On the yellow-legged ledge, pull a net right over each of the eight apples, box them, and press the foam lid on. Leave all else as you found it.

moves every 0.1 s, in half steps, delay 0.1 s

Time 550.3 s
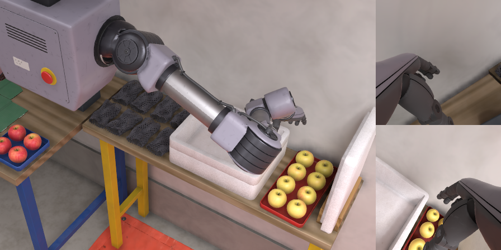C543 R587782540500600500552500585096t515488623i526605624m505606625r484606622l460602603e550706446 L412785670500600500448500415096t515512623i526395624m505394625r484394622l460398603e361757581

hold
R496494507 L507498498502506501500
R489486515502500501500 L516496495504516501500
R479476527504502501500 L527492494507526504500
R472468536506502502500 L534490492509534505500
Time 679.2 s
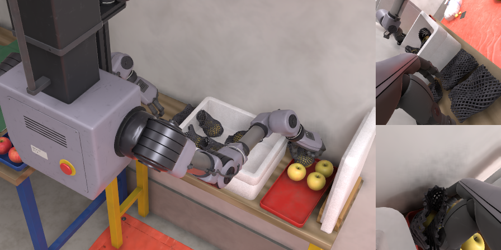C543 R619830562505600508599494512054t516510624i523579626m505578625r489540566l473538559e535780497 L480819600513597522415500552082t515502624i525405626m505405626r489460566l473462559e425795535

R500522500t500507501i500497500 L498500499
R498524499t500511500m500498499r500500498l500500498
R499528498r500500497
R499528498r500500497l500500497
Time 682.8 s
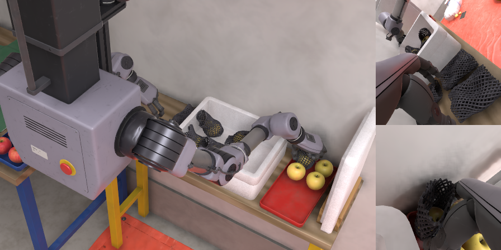C543 R621833562505600508599494512060t514506624i523580625m505581625r489540564l473538557e536779498 L480819600514597522415500552082t515502624i525405626m505405626r489460566l473462559e425795535

R495522496r500500497l500500498
Rr500500497l500500498
Rr500501497l500500498
Rl500501498
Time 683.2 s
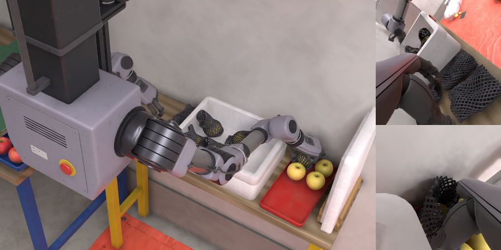C543 R620836562505600508599494512060t515507624i524581626m505582626r489540560l473538555e536778498 L480819600513597522415500552082t515502624i525405626m505405626r489460566l473462559e425795535

hold
Rr500501499l500501499
Rl500501499
Rr500501499
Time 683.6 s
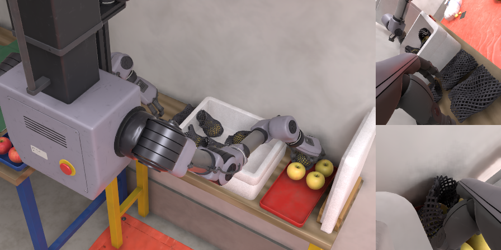C543 R620836562505600508599494512060t515507624i524581626m505582626r488542558l473539553e536778498 L480819600513597522415500552082t515502624i525405626m505405626r489460566l473462559e425795535

hold
hold
hold
hold
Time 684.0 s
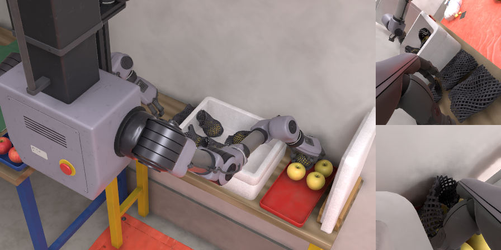C543 R620836562505600508599495512060t515507624i524581626m505582626r488542557l472539552e536778498 L480819600513597522415500552082t515502624i525405626m505405626r489460566l473462559e425795535

hold
hold
hold
hold
